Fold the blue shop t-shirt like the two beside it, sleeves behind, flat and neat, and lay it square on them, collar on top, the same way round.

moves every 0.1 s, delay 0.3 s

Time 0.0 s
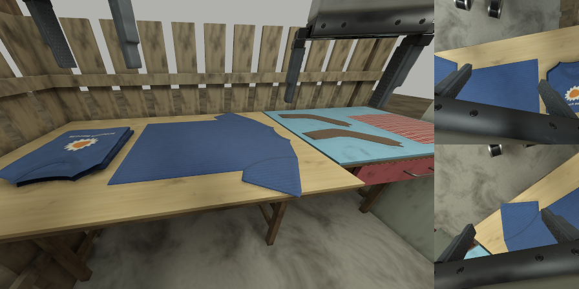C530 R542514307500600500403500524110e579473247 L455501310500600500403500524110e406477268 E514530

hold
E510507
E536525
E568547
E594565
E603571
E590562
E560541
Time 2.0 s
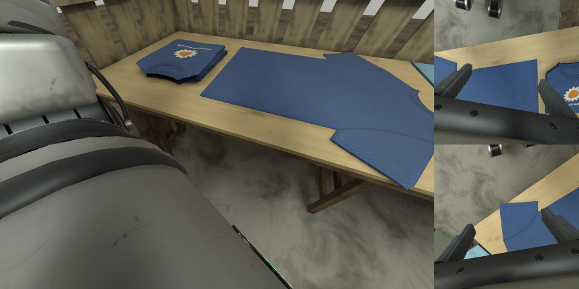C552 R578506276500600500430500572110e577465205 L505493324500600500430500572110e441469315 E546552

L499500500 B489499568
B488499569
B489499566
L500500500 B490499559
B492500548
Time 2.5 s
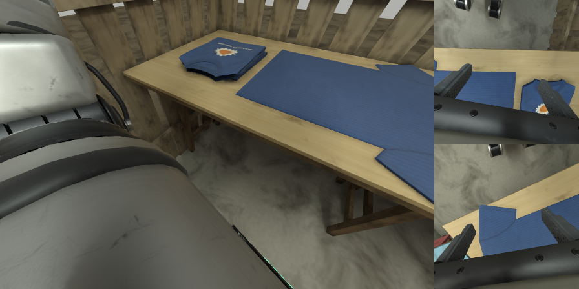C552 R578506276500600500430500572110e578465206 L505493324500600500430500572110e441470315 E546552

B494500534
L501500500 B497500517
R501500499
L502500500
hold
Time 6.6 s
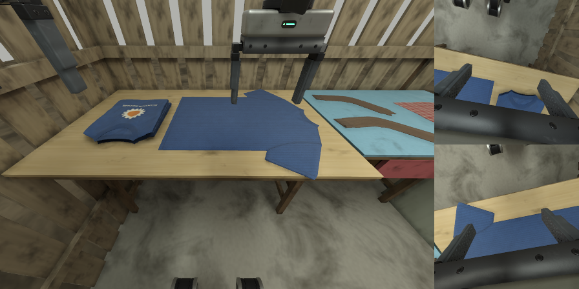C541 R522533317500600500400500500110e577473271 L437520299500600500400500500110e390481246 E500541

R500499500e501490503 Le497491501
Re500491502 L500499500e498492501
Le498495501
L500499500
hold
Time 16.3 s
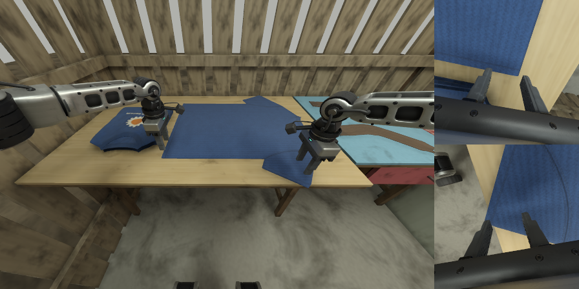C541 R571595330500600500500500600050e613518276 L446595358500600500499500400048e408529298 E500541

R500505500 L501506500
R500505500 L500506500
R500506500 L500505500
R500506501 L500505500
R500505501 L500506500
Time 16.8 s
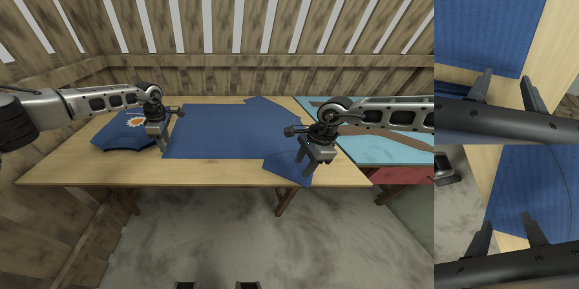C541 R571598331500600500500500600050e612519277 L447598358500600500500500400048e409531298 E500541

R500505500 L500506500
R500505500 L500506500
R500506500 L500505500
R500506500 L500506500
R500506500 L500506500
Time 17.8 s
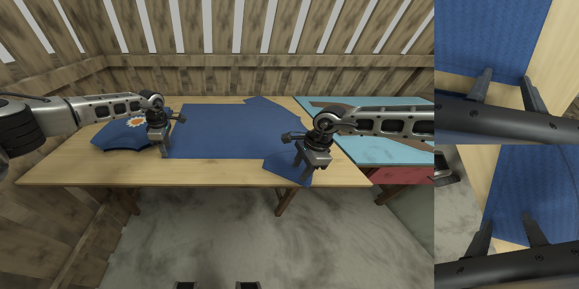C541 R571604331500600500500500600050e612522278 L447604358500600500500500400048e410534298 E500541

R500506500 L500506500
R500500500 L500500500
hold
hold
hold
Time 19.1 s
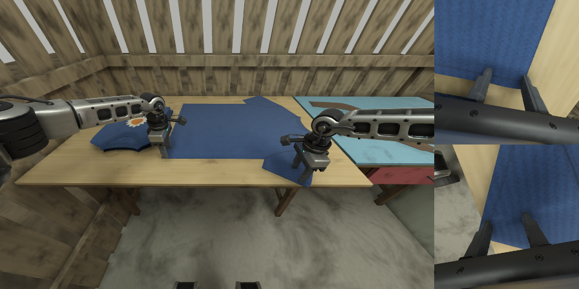C541 R571606331500600500500500600050e612523278 L447606359500600500500500400048e410535299 E500541

R500503500
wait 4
R500503500499500500490 L500504500499500500490
R500503500499500500490 L500504500499500500490
R500502500500500500490 L500504500499500500490
R500502500500500500490 L500504499499500500490
R501503500500500500490 L500504499499500500490
R501503500500500500490 L500504499499500500490
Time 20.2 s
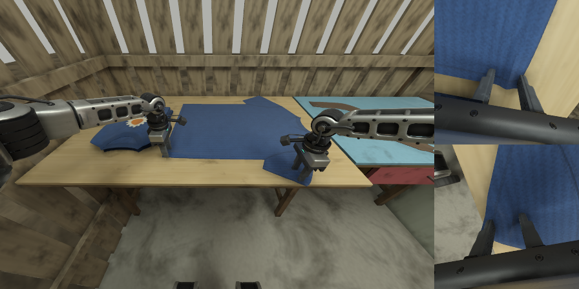C541 R571606331500600500500500600038e611523279 L447606359500600500500500400031e410535299 E500541

R500503499500500500490 L500504499499500500490
R500503500499500500490 L500505498499500500491
R500503500499500500494 L500505498499500500494
R500503500500500500494 L500505499499500500495
L499504499
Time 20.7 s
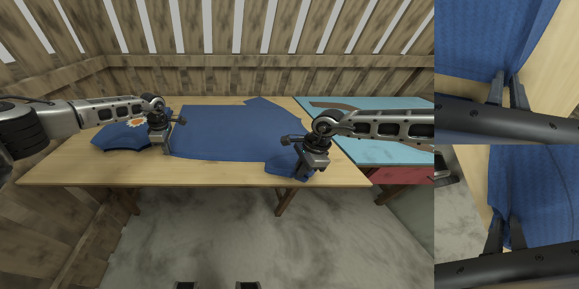C541 R571606331500600500500500600011e612523279 L447606359500600500500500400010e410535299 E500541

hold
hold
L499505499499500501490
hold
L499504499
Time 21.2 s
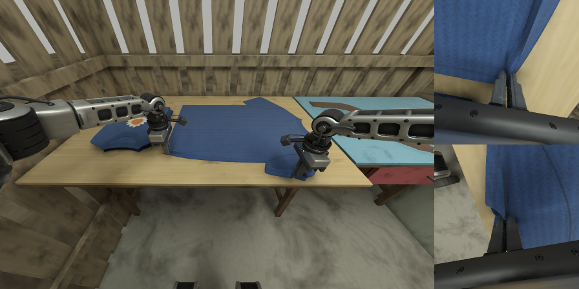C541 R571606331500600500500500600004e612523279 L447606359500600500500500400005e410535299 E500541

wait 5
L499505499
hold
hold
hold
R500504500 L499504499
hold
hold
R500503499
L499505499
hold
hold
hold
L499504499
R500504500
hold
hold
R500503500 L499505500
hold
hold
hold
hold
L499504499
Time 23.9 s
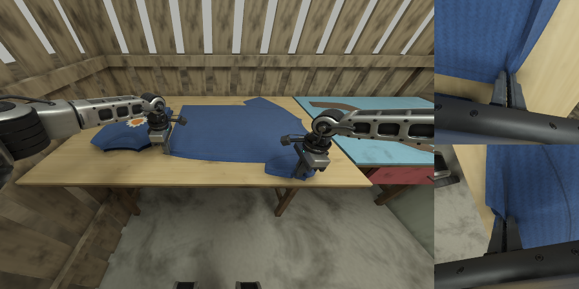C541 R571606331500600500500500600004e612523279 L447606359500600500500500400004e411535299 E500541

R500504500
hold
R500503500 L499505500
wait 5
R500504500 L499504499
hold
hold
R501503500 L499505500
hold
R500503500
hold
hold
hold
R500504500
L499504500
hold
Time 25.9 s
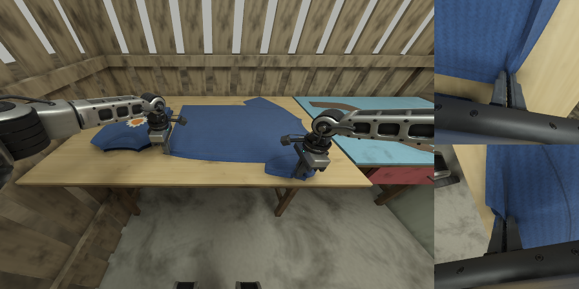C541 R571606331500600500500500600004e612523279 L447606359500600500500500400004e411535299 E500541

hold
R501501499499500499500 L499502499
R501498498 L499499498500501500500
R500496496 L499496496
R500494494 L499495494
R500495492 L500496491
R500497488 L500497488
R500499484 L500498484
R500499481 L500498481
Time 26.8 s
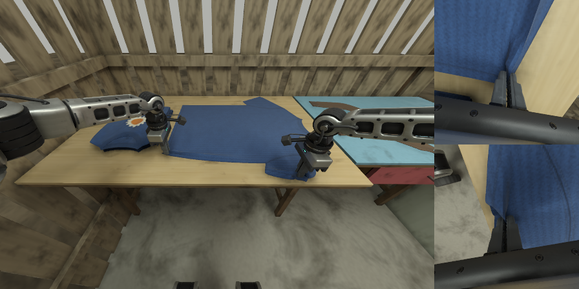C541 R571604329500600500500500600004e613522276 L447605357500600500500500400004e408533297 E500541

R500500480 L500499480
R500500480499500500500e510507486 L500500480
R500500479 L500501479
R500500478 L500501478
R500500478 L499500478
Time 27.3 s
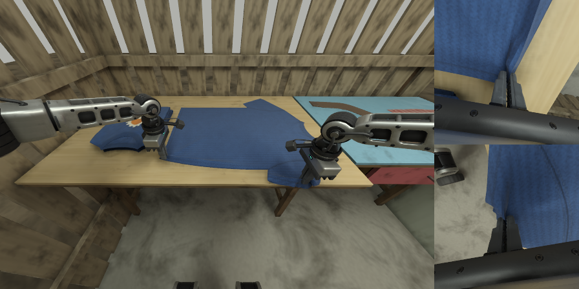C541 R571604320500600500500500600004e618523270 L447604347500600500500500400004e401532293 E500541

R500500478 L499500478
R500501478 L500500478
R500501478 L500500479
R500500479 L500500479
R500500480 L500500479
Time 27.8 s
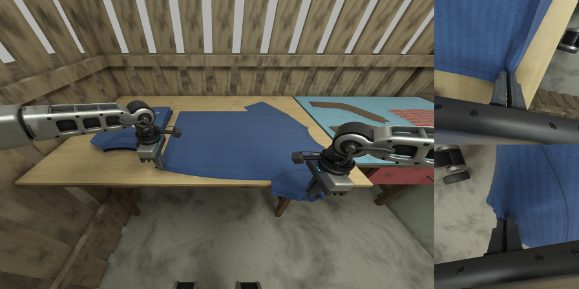C541 R571604308500600499500501600004e622526262 L446604335500600500500500400004e394531288 E500541

R500500481 L500500481
R500500481 L500500483499500500500
R500500483 L500500484
R500500485 L500500485
R500500487 L500501486e495497494
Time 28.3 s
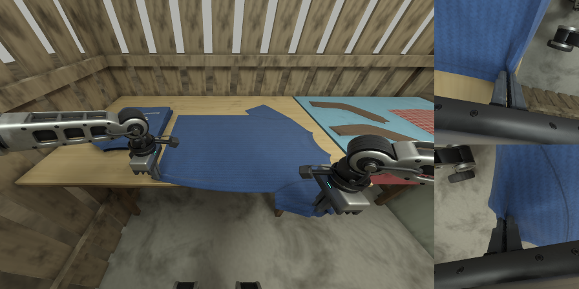C541 R571604297500600499500501600004e625528253 L446604324500600500500500400004e389531283 E500541

R500500488 L500501488
R500500491 L500500491
R500501493 L500500493
hold
hold
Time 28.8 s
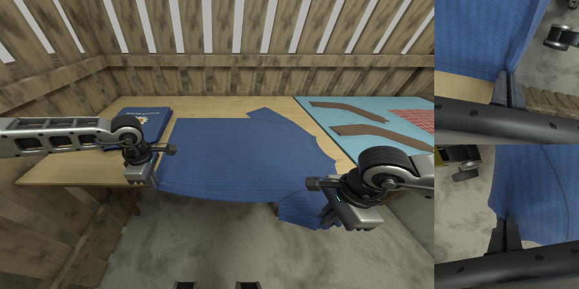C541 R571604290500600499500501600004e627530249 L447604317500600499500499400004e387531281 E500541

R500500500
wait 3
R500496501 L500499500
R500492502 L500498500499500500500
R500489503 L500497501498500500500
R500488503 L500496502497500500500
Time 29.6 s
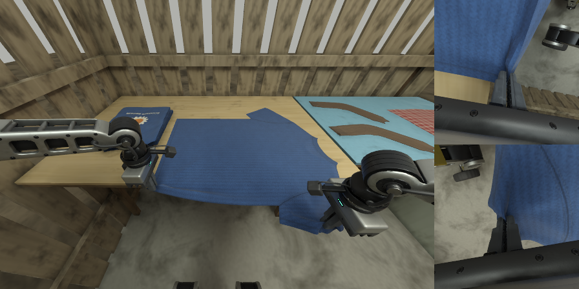C541 R571604288500600499500501600004e627530247 L447604316500600499500499400004e387531280 E500541

R500487504499500500500 L500496502497500500500
R500485506 L500496502497501500500
R500483508499500500500 L500495502497500500500
R500482508499500500500 L500495503496500500500
R500480510498500500500 L500495503496500500500
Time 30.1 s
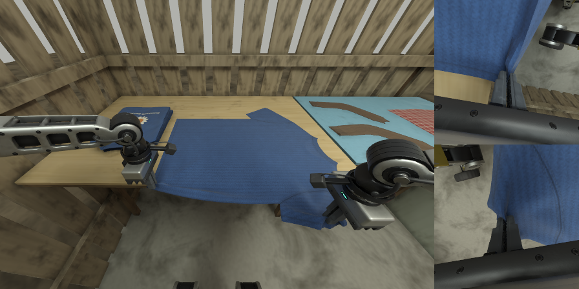C541 R571597290500600498500502600004e627529248 L447602316500600495500495400004e388530282 E500541

R500479512498500500500 L500494504496500500500
R500478514498500500500 L500494505495500500500
R500479516498500500500 L500494505495500500500
R500480519498500500500 L500494506495500500500
R500481520 L500494507495500500500
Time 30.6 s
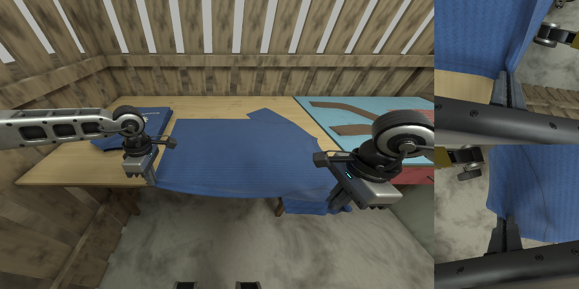C541 R571586295500600496500504600004e626525252 L447599318500599488500488401004e390529284 E500541

R500482522498500500500 L500495507494500500500
R500483524498500500500 L500495507494500500500
R501486526498500500500 L500496508495500501500
R501487527498500500500 L500496509495500500500
R500490527 L500497509494500500500
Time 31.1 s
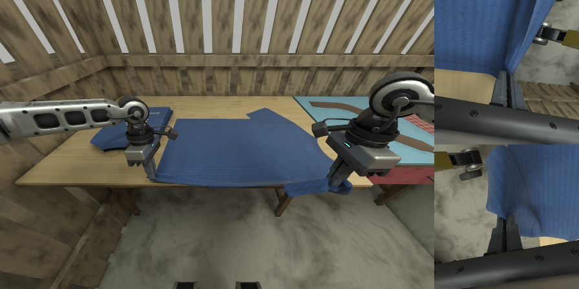C541 R571576306500600492500508600004e622520261 L447596322500597478500478403004e394529288 E500541

R500492528498500500500 L500498510494500500500
R500494529498500500500e485491521 L500498510494500500500
R500496529498500500500e484493521 L500499509495500500500
R500498528e484495520 L500500509495500500500
R500501527499500500500 L500500509495500500500
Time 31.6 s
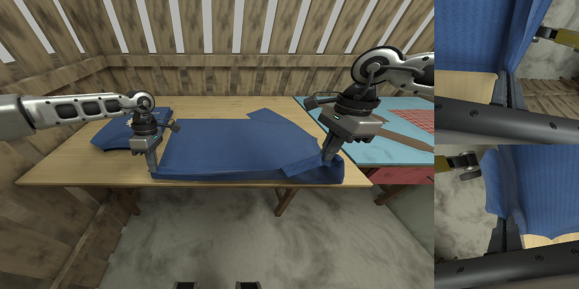C541 R571570321500599488500512599004e615516272 L447594327500595467500467405004e400529292 E500541

R501503527498500500500 L500500509495501500500
R501504526 L500502508495501501500
R500505525499500500500 L500502508495500501500
R500507523499500500500 L500502507495500500500
R500508521499500499500 L499503507496500500500
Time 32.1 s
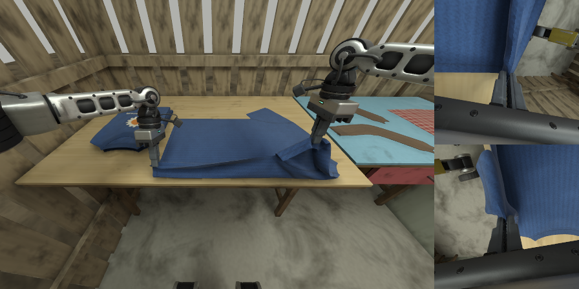C541 R571570335500599484500516599004e607514281 L447594331500591459499459409004e405531296 E500541

R500509519499500499500 L500503506496500500500
R500509517499500500500 L500502506496500500500
R501509516499500500500 L500502505497500500500
R500509514499500500500 L500503504497500500500
R500508512 L500503503497500500500
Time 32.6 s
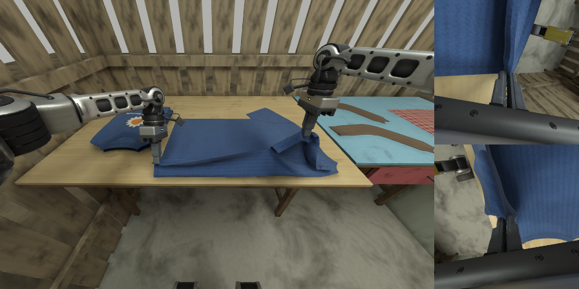C541 R571573347500598482500518598004e598517290 L447595335500588452499452412004e413533300 E500541

R500508510 L500503503497500500500
R500507508500500500500 L500502503
R500504505 L500501502499500500500
hold
hold
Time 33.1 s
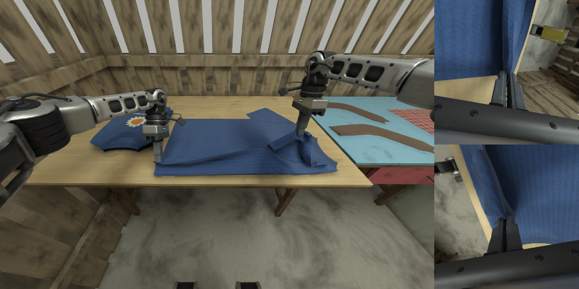C541 R571579355500598480500520598004e590521296 L447597337500584446499446416004e419536302 E500541

hold
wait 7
L500500499
R500500499 L500500498 B501500500
R500500497 L500500498 B503500500
R500500497 L500500497 B504500500
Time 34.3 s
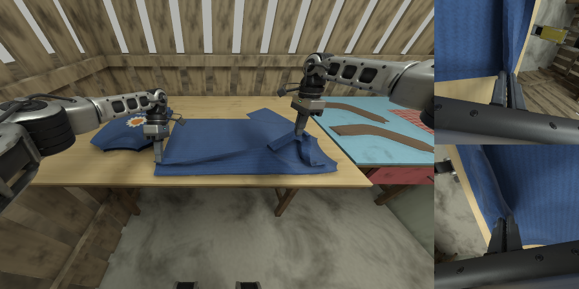C541 R571579355500598480500520598004e589521297 L447597338500584446499446416004e419536302 E500541

R500500496499500500500 L500500496 B504500500
R500500495 L500500495 B504500500
R500500494 L500500494 B506500500
R500500493 L500500493 B507500500
R500500493 L499500493 B507500500
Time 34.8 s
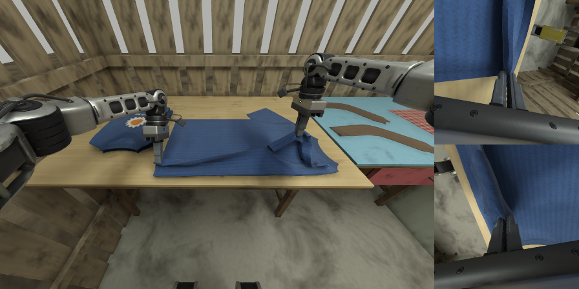C541 R571579354500598479500521598004e591521296 L447597336500584446499446416004e417536302 E500541

R500500492 L500500492 B508500500
R500500491 L500500491 B509500500
R500500491 L500500491 B510500500
R500500489 L500500489 B510500500
R500500488 L500499488 B511500500
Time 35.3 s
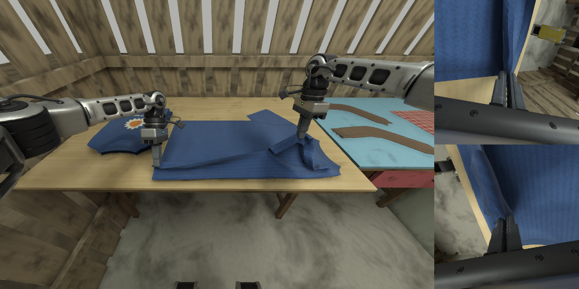C541 R571579350500598479500521598004e595520293 L447597332500584446499446416004e413535300 E500541

R500500488 L500500488e492495497 B512500500
R500500488e508495493 L500500488 B513500500
R500500487 L500500487 B513500500
R500499486 L500500486 B513500500
R501500485 L500500485 B514500500
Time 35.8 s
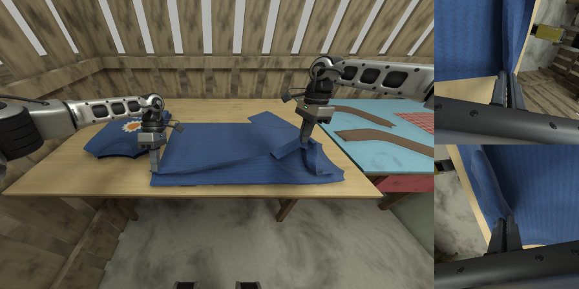C541 R571579344500598480500520598004e600520290 L447597327500584446499446416004e408534298 E500541

R501500486 L500499486 B515500500
R500500486 L500500486 B515500500
R500500484 L500500484 B516500500
R500500483 L499500483 B516500499
R500500484 L500500484 B516500499
